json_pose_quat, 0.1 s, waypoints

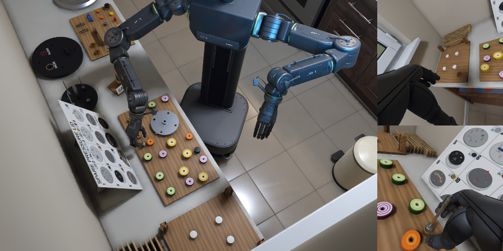R 596 -185 63, 6 29 -96, 98 -18 0, 41, tips 12 12 105, 20 65 106, 5 66 105, -9 34 55, -18 33 50. L 482 279 316, 0 0 -100, -100 0 0, 81, tips 13 10 103, 18 -89 104, 3 -90 105, -11 -90 102, -24 -88 86. Base. Camera 1185 221 1515, -45 -14 -88, -34 94 2
{"right": {"position": [0.596, -0.185, 0.063], "rotation": [0.093, -0.760, -0.633, -0.115], "gripper": 0.041, "thumb": [0.012, 0.012, 0.105], "index": [0.020, 0.065, 0.106], "middle": [0.005, 0.066, 0.105], "ring": [-0.009, 0.034, 0.055], "little": [-0.018, 0.033, 0.050]}, "left": {"position": [0.482, 0.279, 0.316], "rotation": [0.000, 0.707, -0.707, -0.001], "gripper": 0.081, "thumb": [0.013, 0.010, 0.103], "index": [0.018, -0.089, 0.104], "middle": [0.003, -0.090, 0.105], "ring": [-0.011, -0.090, 0.102], "little": [-0.024, -0.088, 0.086]}, "base": [0.000, 0.000, 0.000]}

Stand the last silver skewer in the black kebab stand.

{"right": {"position": [0.597, -0.184, 0.059], "rotation": [0.093, -0.762, -0.630, -0.115], "gripper": 0.039, "thumb": [0.012, 0.013, 0.105], "index": [0.020, 0.063, 0.106], "middle": [0.005, 0.064, 0.105], "little": [-0.018, 0.033, 0.049]}, "left": {"position": [0.483, 0.278, 0.316]}, "base": [0.000, -0.001, 0.001]}
